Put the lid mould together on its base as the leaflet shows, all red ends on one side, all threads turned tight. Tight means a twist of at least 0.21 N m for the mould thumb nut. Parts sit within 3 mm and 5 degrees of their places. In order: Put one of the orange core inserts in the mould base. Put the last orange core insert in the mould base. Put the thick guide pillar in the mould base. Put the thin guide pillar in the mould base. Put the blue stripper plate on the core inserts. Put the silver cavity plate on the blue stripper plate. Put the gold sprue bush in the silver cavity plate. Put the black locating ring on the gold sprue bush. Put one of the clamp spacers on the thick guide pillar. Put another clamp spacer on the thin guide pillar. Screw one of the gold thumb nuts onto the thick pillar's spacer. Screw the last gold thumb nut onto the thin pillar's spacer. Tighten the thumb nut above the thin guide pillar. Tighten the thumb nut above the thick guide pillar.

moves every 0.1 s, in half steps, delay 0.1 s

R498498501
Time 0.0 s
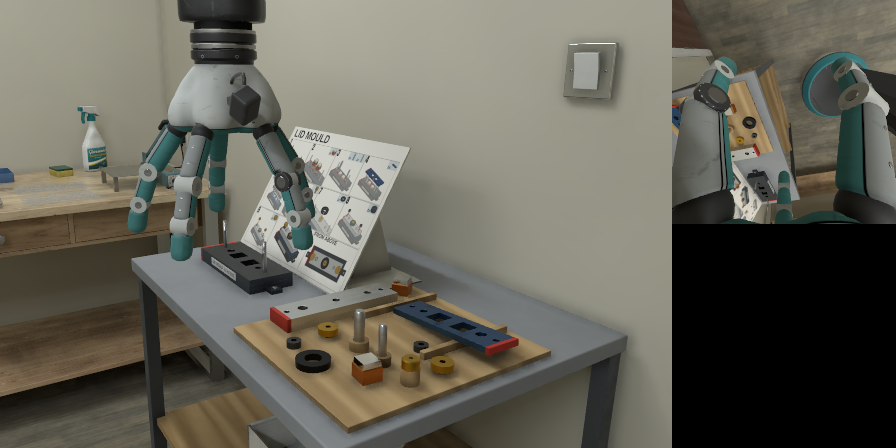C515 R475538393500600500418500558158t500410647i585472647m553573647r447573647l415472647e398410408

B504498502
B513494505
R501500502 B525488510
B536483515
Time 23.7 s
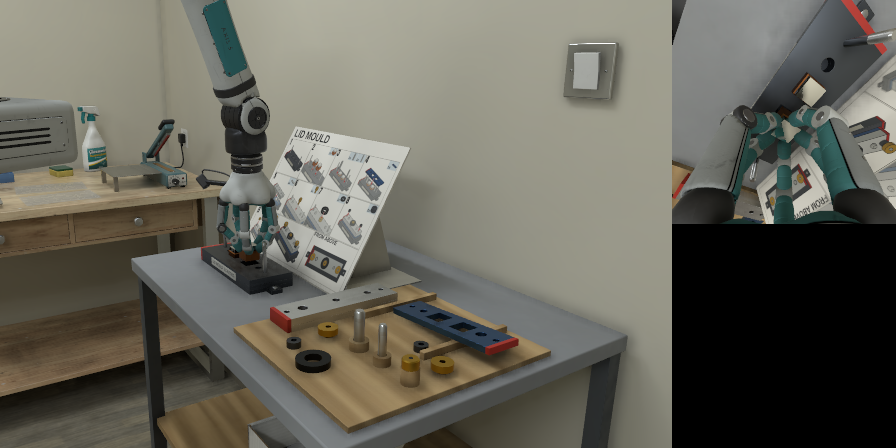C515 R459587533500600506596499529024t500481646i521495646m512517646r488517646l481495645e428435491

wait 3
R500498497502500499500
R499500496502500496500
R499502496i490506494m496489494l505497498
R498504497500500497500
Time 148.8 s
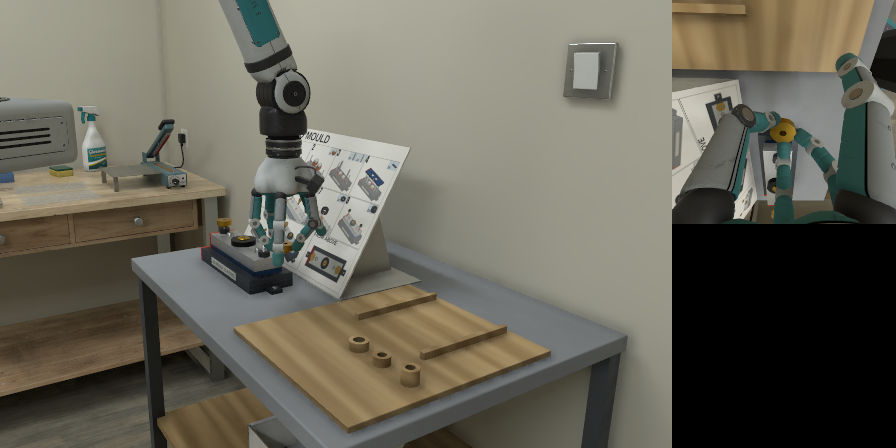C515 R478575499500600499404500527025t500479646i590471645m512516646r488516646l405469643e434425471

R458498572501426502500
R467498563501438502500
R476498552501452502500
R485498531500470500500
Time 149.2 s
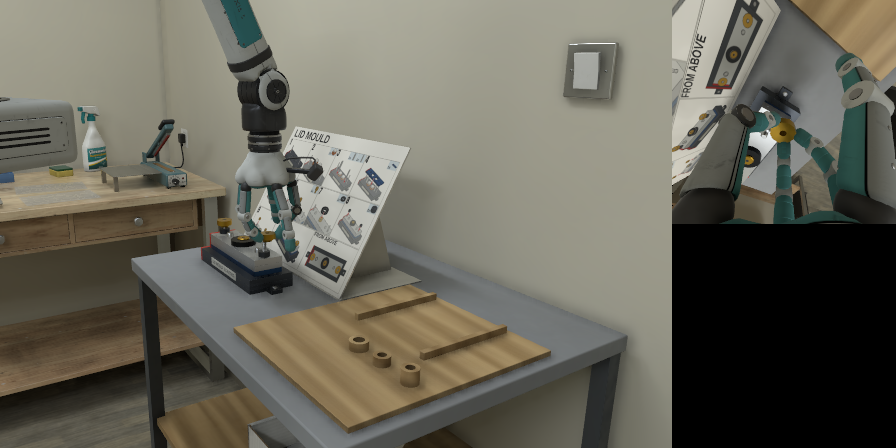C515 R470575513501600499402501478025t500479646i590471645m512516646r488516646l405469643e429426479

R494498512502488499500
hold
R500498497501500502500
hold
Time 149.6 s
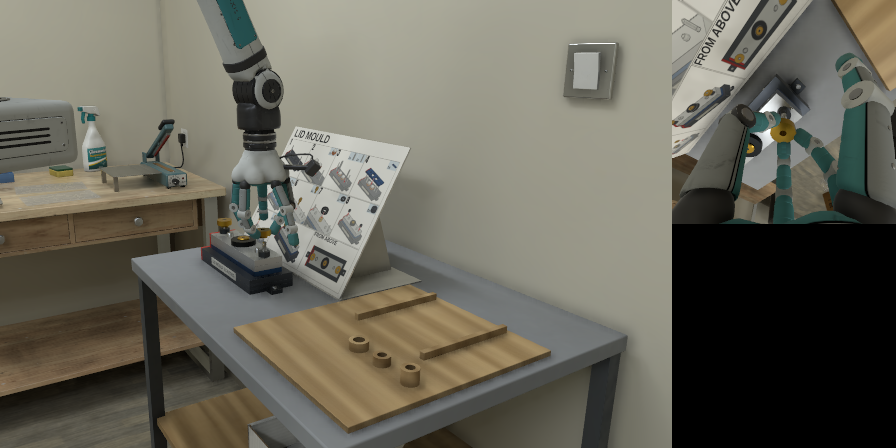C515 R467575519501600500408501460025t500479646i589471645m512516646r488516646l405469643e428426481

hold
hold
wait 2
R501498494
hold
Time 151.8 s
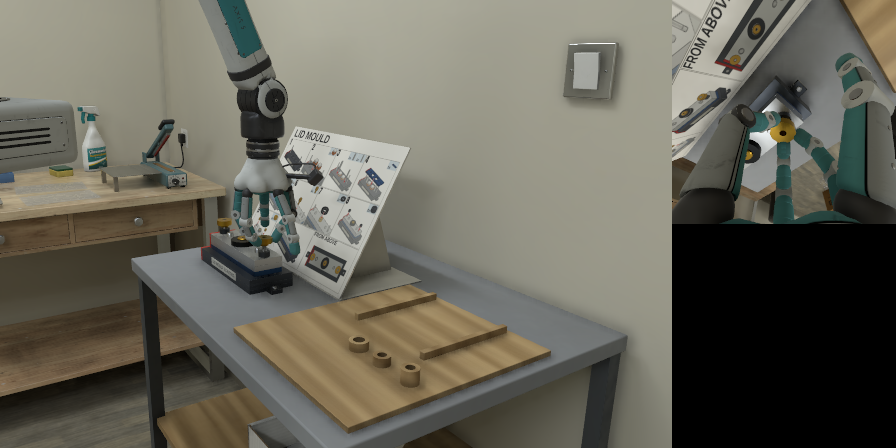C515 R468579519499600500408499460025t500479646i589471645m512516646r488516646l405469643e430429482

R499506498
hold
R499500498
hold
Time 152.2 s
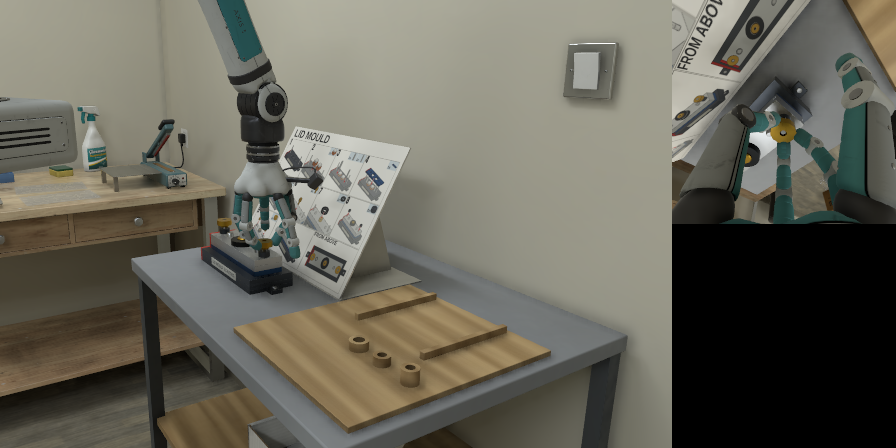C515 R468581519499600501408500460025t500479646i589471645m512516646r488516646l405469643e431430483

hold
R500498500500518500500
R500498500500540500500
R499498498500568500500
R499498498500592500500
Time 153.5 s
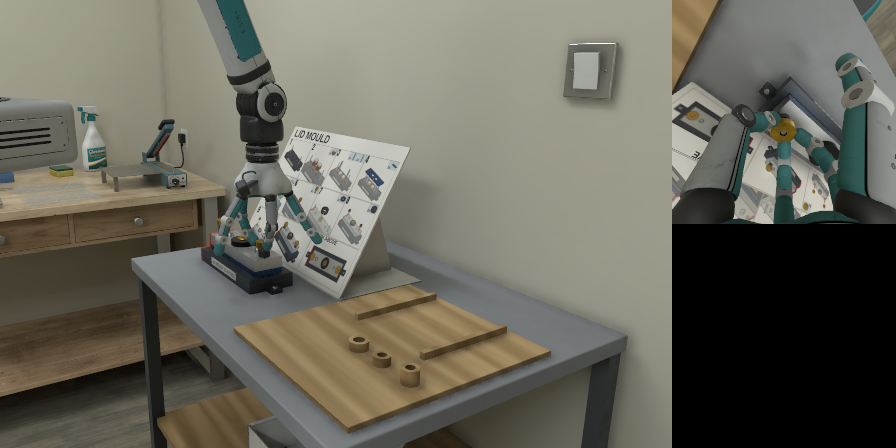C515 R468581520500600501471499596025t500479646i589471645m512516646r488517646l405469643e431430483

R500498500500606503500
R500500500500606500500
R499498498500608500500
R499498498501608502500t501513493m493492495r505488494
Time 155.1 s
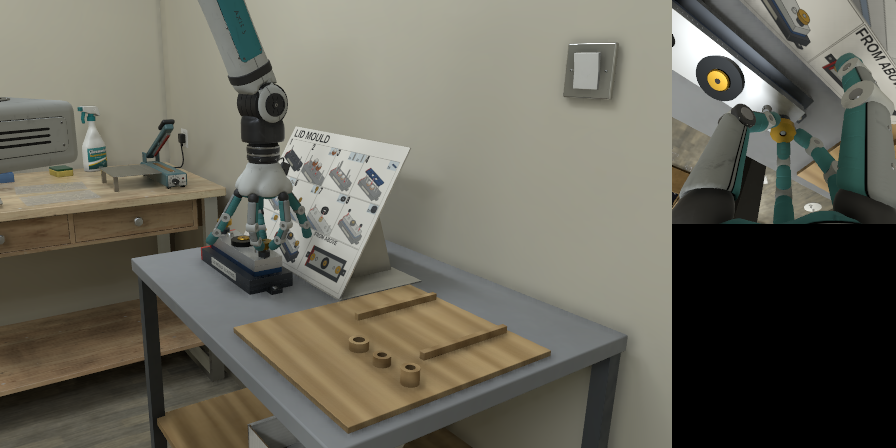C515 R468581519500600501522501403025t500480646i589471645m512516646r488516646l405469643e431431483

R499498498498608501500
R499498498498600501500
R499498498500562500500
R499498498500522500500
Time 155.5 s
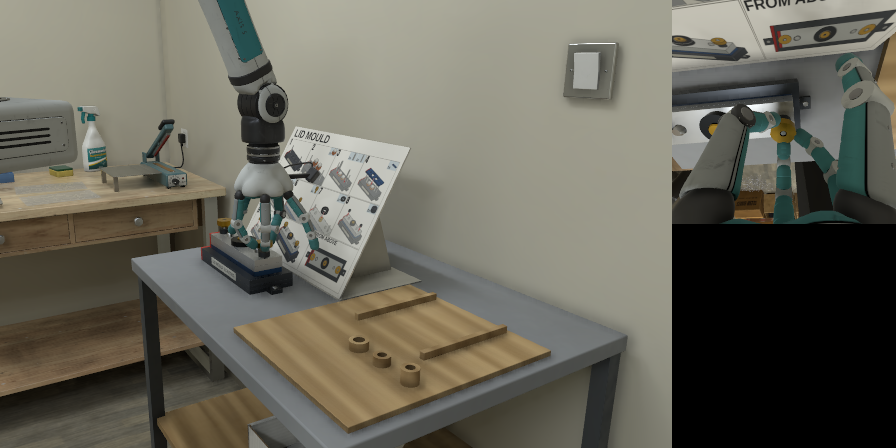C515 R468581519499600501447500415025t500480645i589471645m512516646r488516646l405469643e431431483

R500498500500504500500
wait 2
Rt501511495m494492496
Rt501501500m500501500r500497499l497499498
Rt500477507i498500501m515520507r485519507l502501501
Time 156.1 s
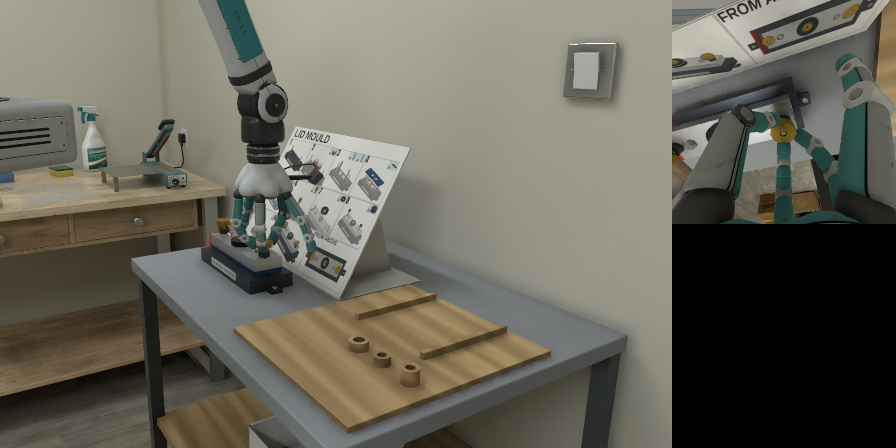C515 R468581519499600501439500421025t500479646i589471645m512516646r488517646l405469643e431431483

Rt500452507i497501502m532544505r473537506l507502503
R499500498t500438501i496501502m532544503r468546503l505502502
Rt500452495m527538495r476534498l501500499
Rm516523493r481527494
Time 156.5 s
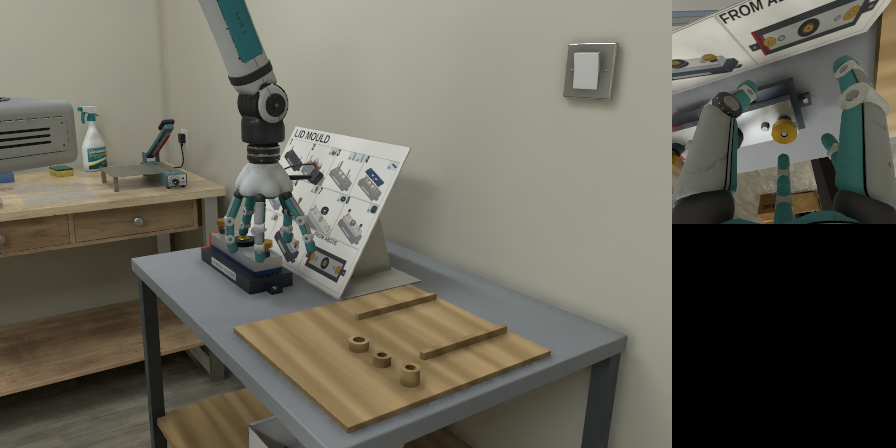C515 R468581520499600501439500421122t500427652i587472646m541556653r461553653l415472648e431431483

Rm509513495
Rt500496498r494509496
hold
R499498498500488500500t500508499i497501500m499498499r502498499l502501498
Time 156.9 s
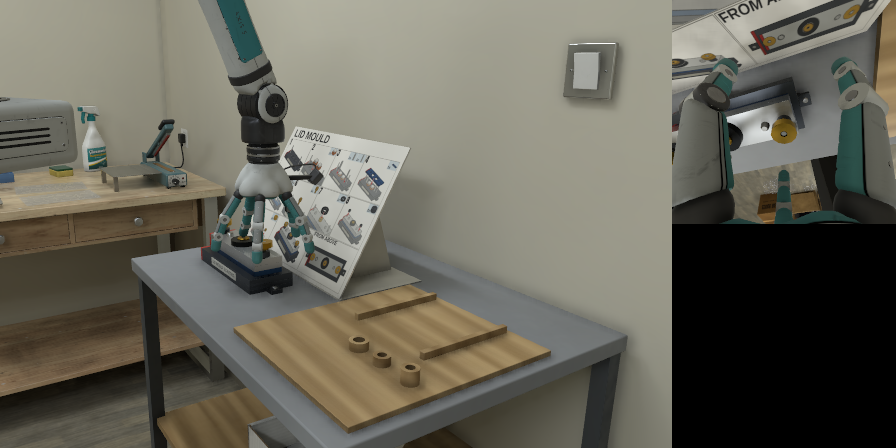C515 R468581519499600501439500421158t500411647i586472647m552573647r448572647l415472649e431431483

R499498498500466500500t500512500i493502500m496495500r504495500l506502498
R499498498500442500500t500512500i491503500m495492500r505493500l509503498
R500498497500420500500t500508500i490503500m494491500r506492500l507502498
R499498498500408500500t500506500i490503500m494491500r506491500l506502499
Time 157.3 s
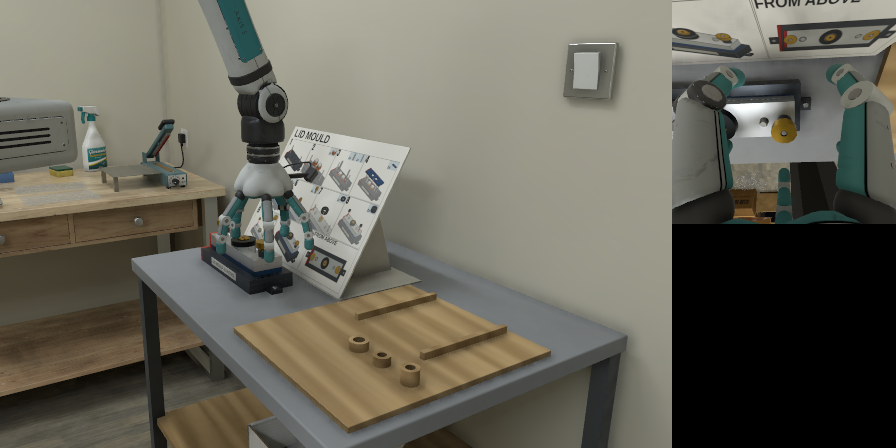C515 R468581519499600500467500406145t500423647i577475647m548566647r452566647l423475648e431431483

R499498498502406499500i490503499m494492499r506491499l508503499
R499498498502406499500t500504500i490503500m494492500r506491500l509503500
R500498497500406500500t500505500i490503500m494492500r506491500l510503500
R499498498500406500500t500506500i490504500m494491500r507491500l510503500
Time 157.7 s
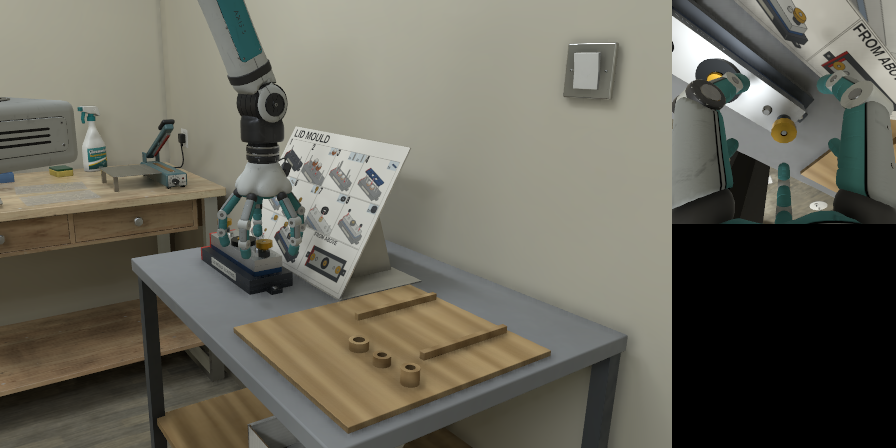C515 R468581519499600500537500407124t500429647i566479647m541556647r459556647l433478647e431431483

R499498498502406499500t500507500i489504500m493491500r507491500l511504500
R499498498502406499500t500507500i489504500m493491500r507491500l511504500
R499498498500406500500t500508500i489503500m493491500r507491500l511504500
R499498498500404500500t500508500i489503500m493491500r507490500l511503500
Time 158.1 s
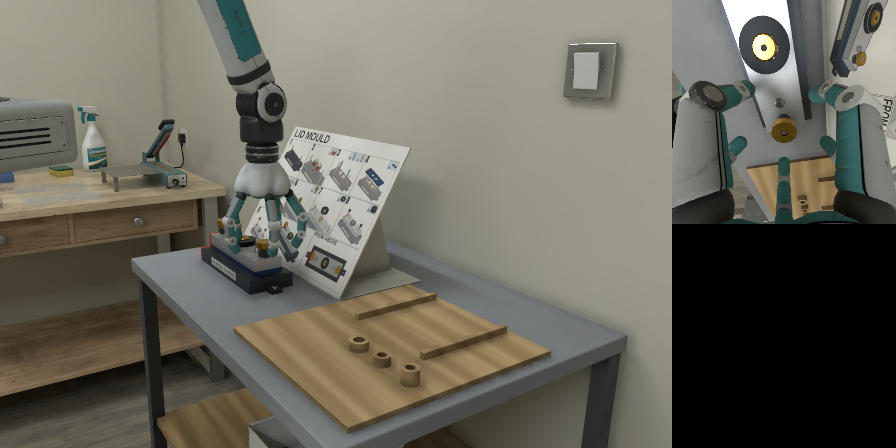C515 R468581519500600500584500446104t500436647i555482647m534547647r466546647l443482647e431430483

R499498498500404500500t500508500i489504500m493490500r507490500l511503500
R500498497500406500500t500508500i488504500m493490500r507490500l511504500
R500498497500406500500t500510500i488504500m493490500r507490500l512504500
R499498498500406500500t500511500i488504500m493490500r507490500l512504500
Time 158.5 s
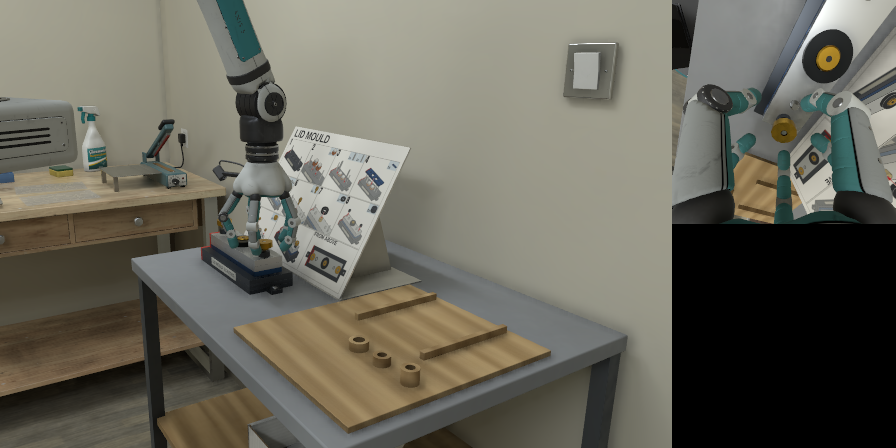C515 R468581519500600500597500523076t500447647i540487647m525535647r475534647l457486647e430430483

R499498498500406500500t500511500i489503500m493491500r506491500l512504500
R499498498500406500500t500511500i495502500m496495500r503495500l506502500
R500500497500406500500t500511500i496501500m497496500r502497500l506502500
R499500498500404500500t500511500
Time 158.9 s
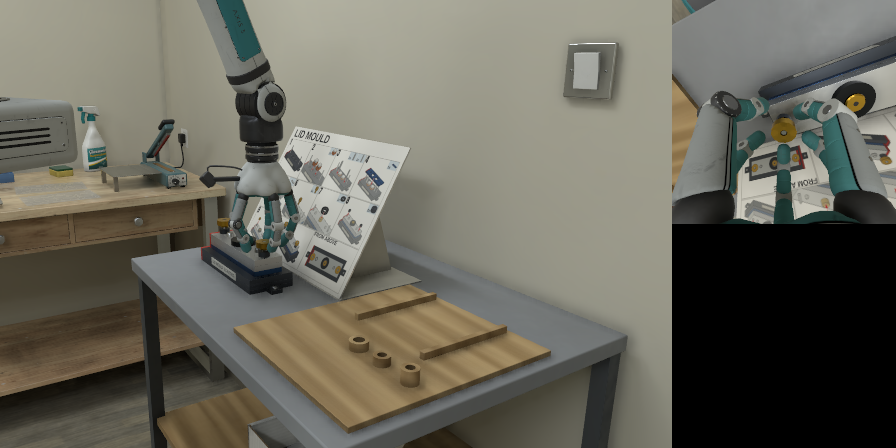C515 R468581519500600500559500581052t500460647i530490647m518526647r481525647l469490647e430430483

R499498498500404500500t500502499i494502498m497495498r504496498l506502498
R499498498500406500500t500506497i489504495m493491495r507491495l511504495
R500498497500406500500t500503500i500500499m500500499r501500500l500500499
R500498497500406500500t500505499i498501499m499498499r502498499l503501499
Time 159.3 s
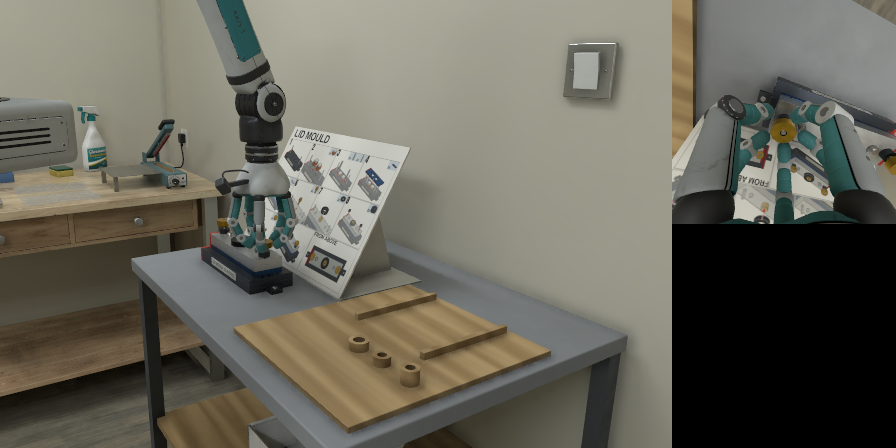C515 R468581519500600500492500600037t500468645i523493644m514519644r486520644l477493644e430430483

R500498500500406500500t500507498i493502497m496494497r504494497l507502497
R499498498500404500500t500500501i504499502m503503502r497503502l497499502
R499498498500404500500r496505502
R500498497500406500500i508497503m505507503r495507503l492498503
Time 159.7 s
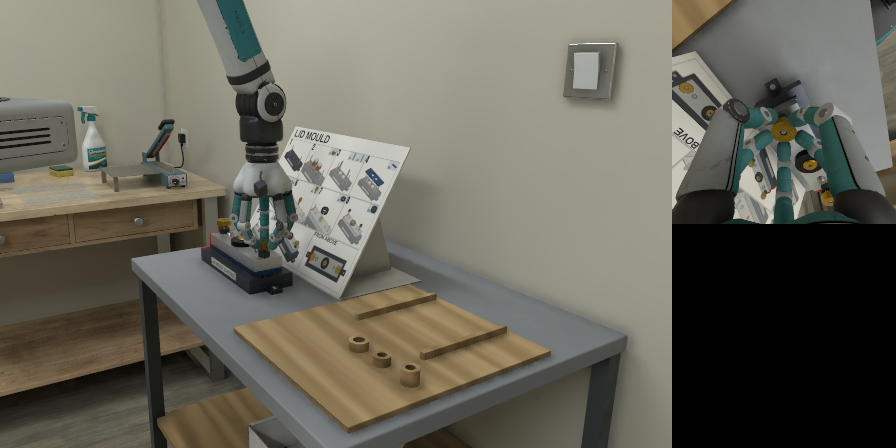C515 R468581520500600500428500570034t500473645i523493645m514519645r486519645l477492645e430430483

R500498497500406500500i504498501m502503501r498503501l496499501
R499500498500406500500
R499498498500404500500
R499498498500404500500
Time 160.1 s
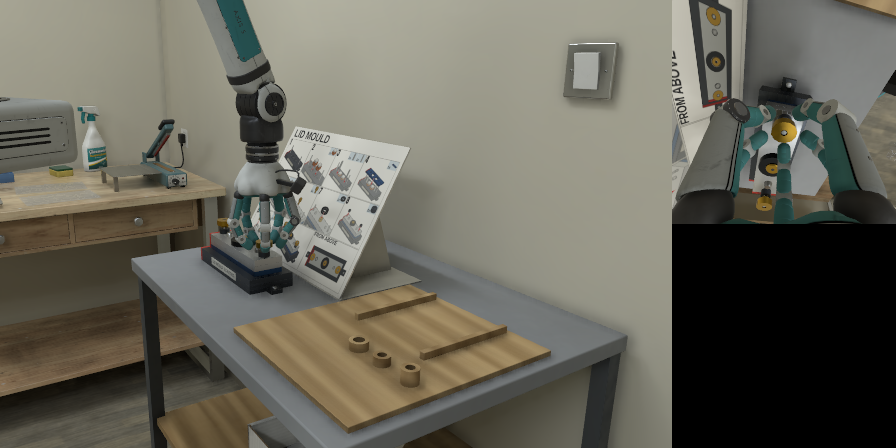C515 R468581520500600500400500506043t500471647i529491646m517524647r483524647l472491647e430430483

R499498498500406500500i499500500
R499500498500428500500
R500498497501464502500
R500498497
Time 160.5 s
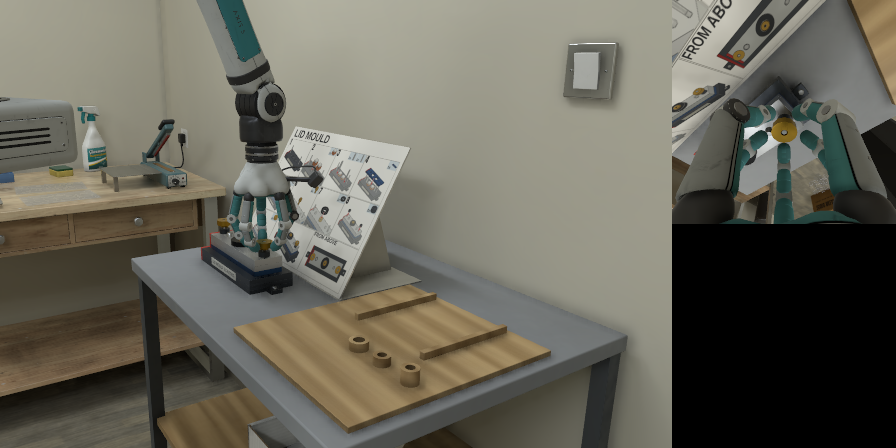C515 R468581520500600500414500449043t500470647i528491646m517524647r483524647l472491647e430430484

hold
hold
R499498498500504500500t500504500i497501500m498497500r502497500l503501500
R499498498500506500500t500506500i496502500m497496500r503496500l505501500
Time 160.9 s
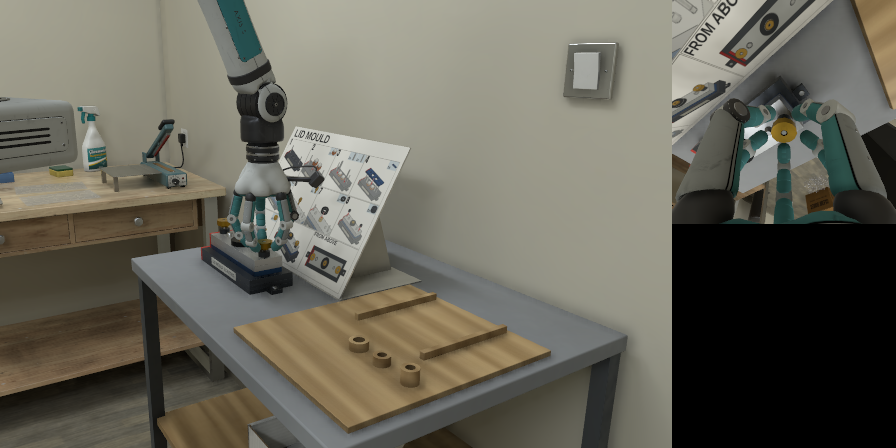C515 R468581519500600500414500448043t500470647i528491646m517524647r483524647l472491647e431431483

R499498498502510499500i496502500m497496500r503496500
R499498498502516499500t500506500i496502500m497496500r503496500l505501500
R499498498500528500500t500506500i495501500m497496500r503496500l505502500
R500498497500544500500t500506500i495501500m497496500r503496500l505502500
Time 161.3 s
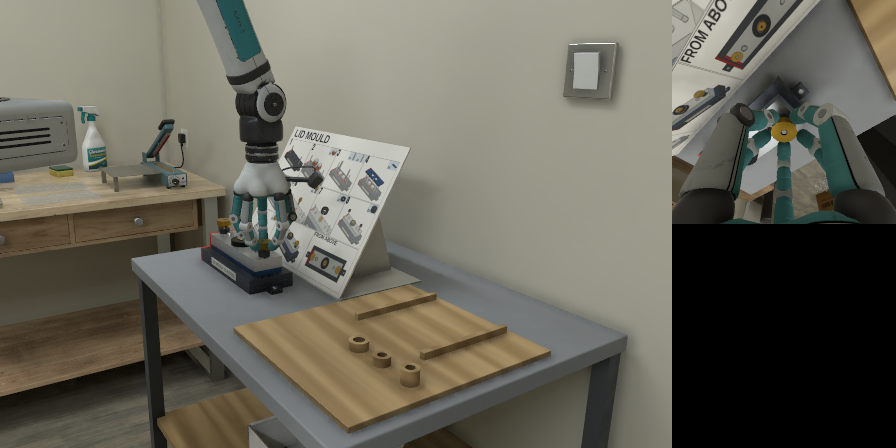C515 R468581520500600500409500458031t500477647i523493647m514519647r486519647l477492647e431430483

R500500497500570500500t500500499i495501500m497496500r503496500l505502500
R499500498500594500500t500501498i499501499m499499499r501499499l501500499
R499500498500604500500t500506497i495503497m496495497r504495497l506501497
R499500498500608500500t500510496i491505494m493492494r506491494l510502494
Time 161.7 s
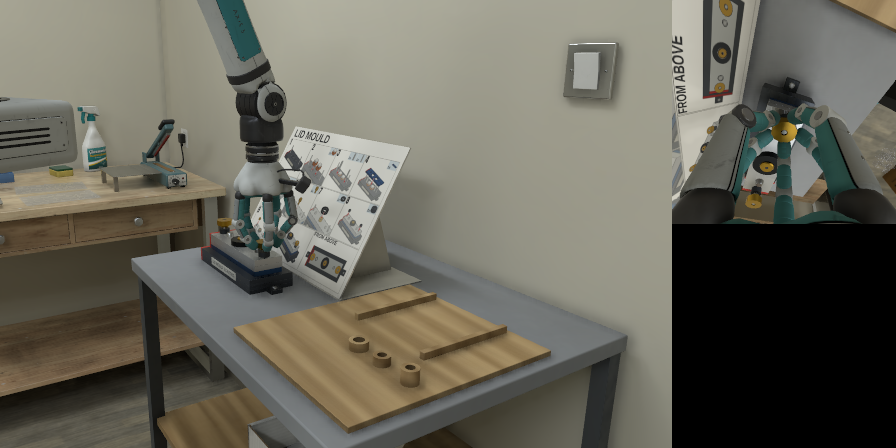C515 R468581520500600500400500504028t500478647i521492647m513517647r487518648l479494647e431430483

R499500498500608500500t500511495i488506493m491490493r508489493l513503493
R499498498500608500500t500510496
R499498498500608500500
R499498498500608500500i489505495
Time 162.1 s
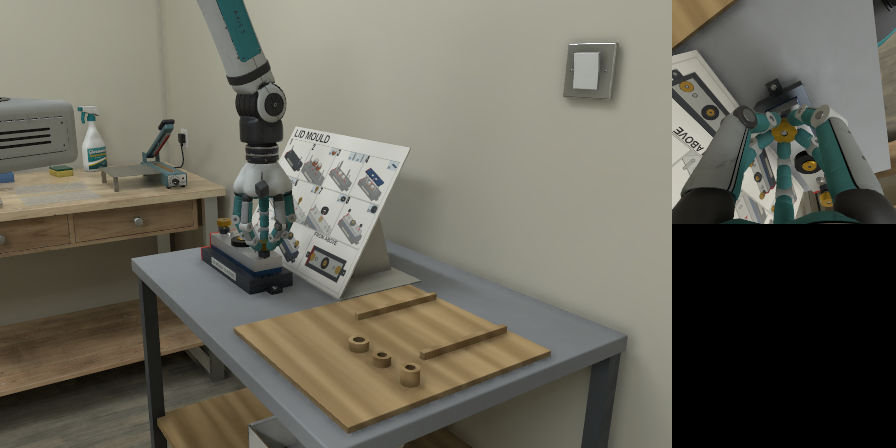C515 R468581519500600500441500581025t500480647i520493646m513517646r488517646l480494646e431430483

R499498498500608500500l513502494
R499498498500608500500
R500498500501606502500
R500498500501606502500
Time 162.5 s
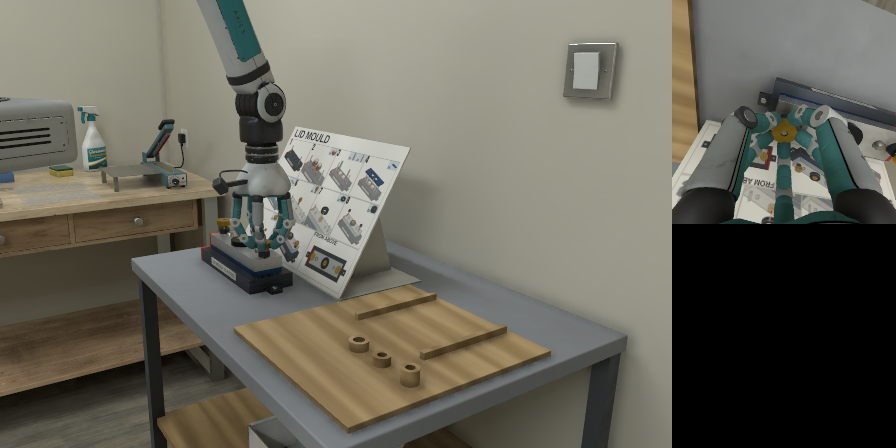C515 R468581519500600500518500598025t500480647i520493646m512517646r488517646l480494646e430430483

R500498500500608500500
R500498500500608500500
R499498498502608499500
R499498498502608499500
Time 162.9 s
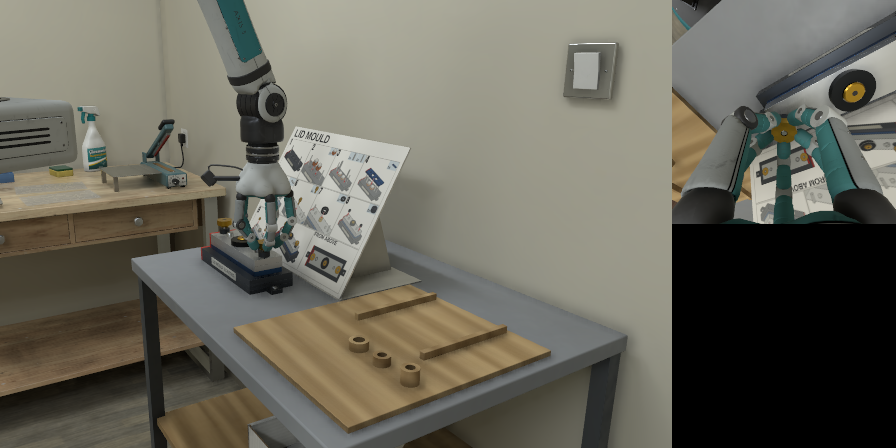C515 R468581519500600500583501556025t500480647i520493646m512517646r487517646l480494646e431431483

R500498500500608500500
R500498500500608500500
R499498498500608500500
R500498497500608500500
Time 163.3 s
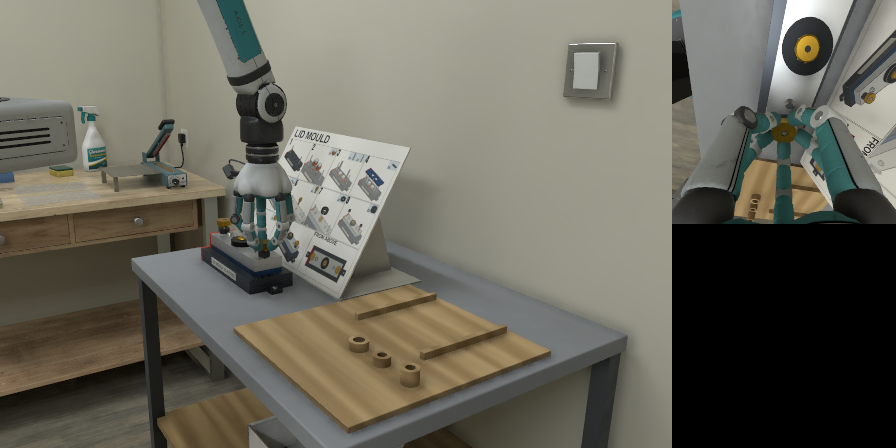C515 R468581520500600500598500478025t500481647i520493646m512517646r487517646l480494646e431431483

R500498497500608500500i489505494l513501494
R499498498499606498500
R499498498499606498500
R500498497500608500500
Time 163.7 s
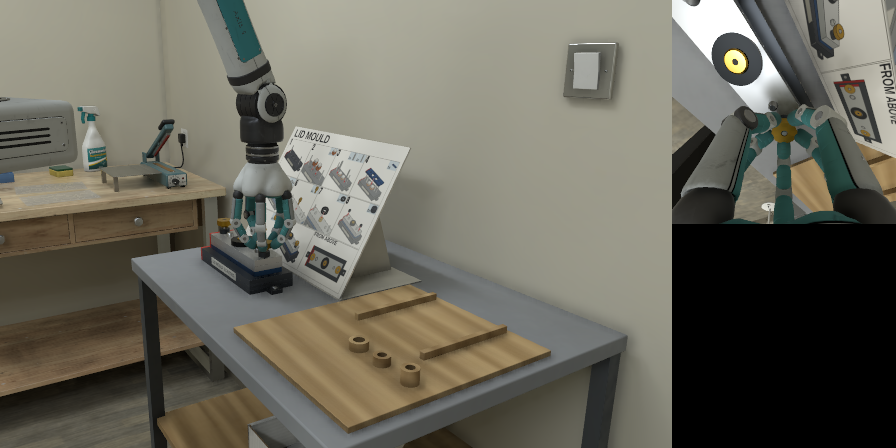C515 R468581520500600500552500415025t500481647i520493646m512517646r487517646l480494646e431431483

R500498497500608500500
R499498498500608500500
R499498498499608498500
R499498498499600498500
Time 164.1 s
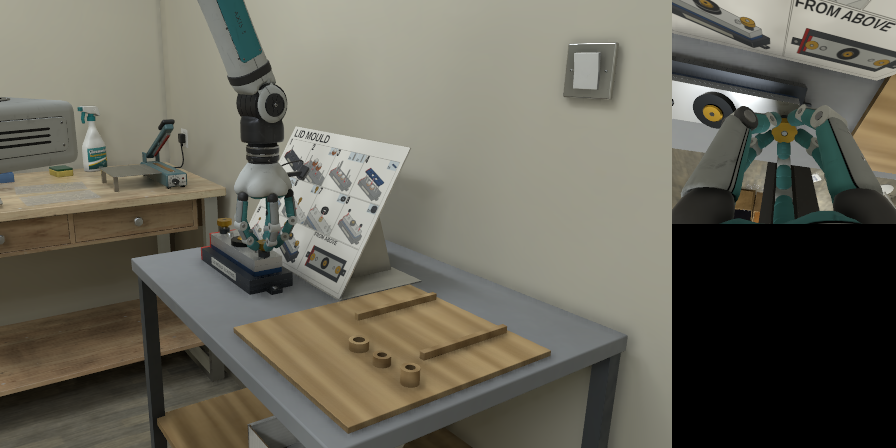C515 R468581520500600500484500401025t500481647i520493646m512517646r487517646l480494646e431431483

R498498497500562500500
R498498497500522500500
R499498498500504500500
hold
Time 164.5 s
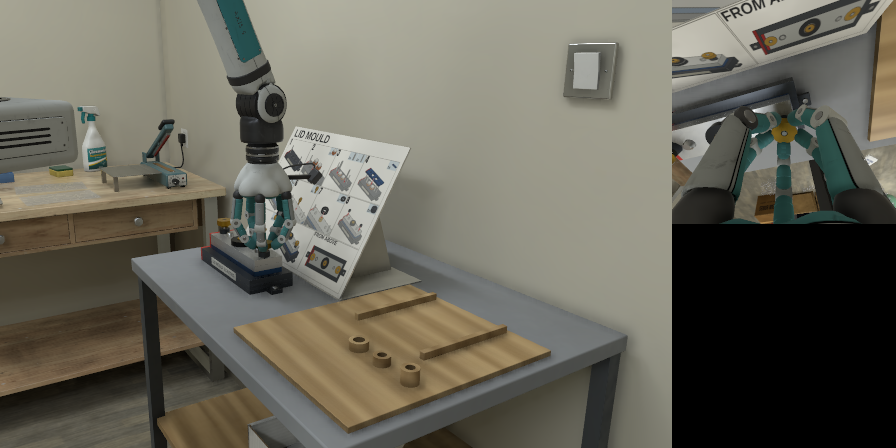C515 R468581520500600500440500420025t500480647i520493646m512517646r487517646l480494646e431431483

Rt500507497i491503496m494493496r506492496l510501496
R499498498500496500500t500502499i497501499m498498499r502497499l503500499
R498498497500492500500t500499500i501500500m500501500r500501500l499500500
R498500497500484500500
R499500498500472500500t500499500m501501500r500501500
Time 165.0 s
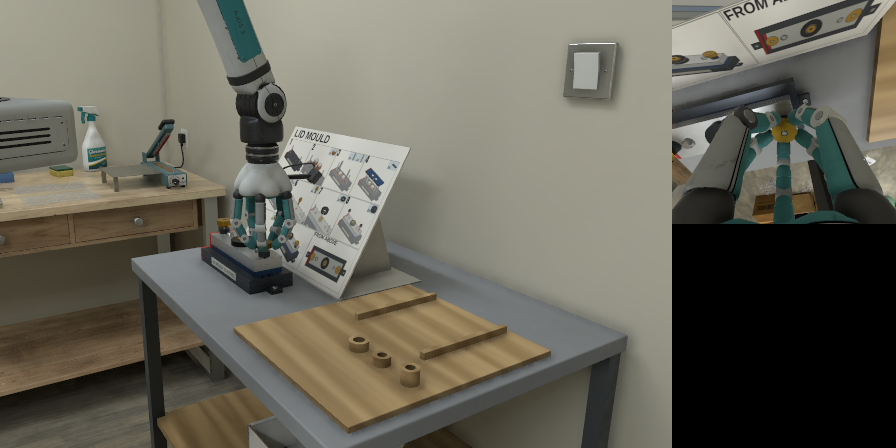C515 R468581520500600500442500418027t500479647i521493647m513518647r487517647l479493647e431430483

R499498498500442500500i501500500l499500500
R499498498500412500500t500498500i503499500m502502500r499503500l497499500
R500498497500398500500t500494499i505498500m503504500r497505499l495498500
R500498497500396500500i504499500m503504500
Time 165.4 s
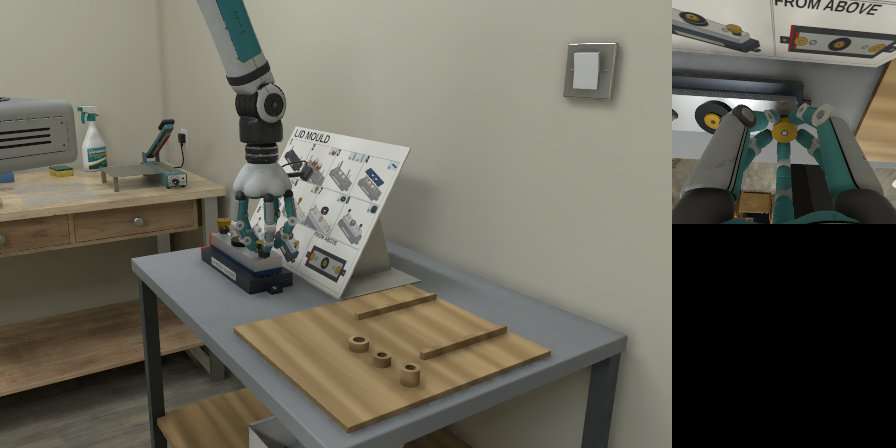C515 R468581520500600500471500404030t500477648i522493647m513519647r486518647l479493647e431431483

R500498497500398500500t500497499i502500500m502502500r499502500l498499500
R499498498500398500500
R500498500500396500500m500499500
R500498500500396500500
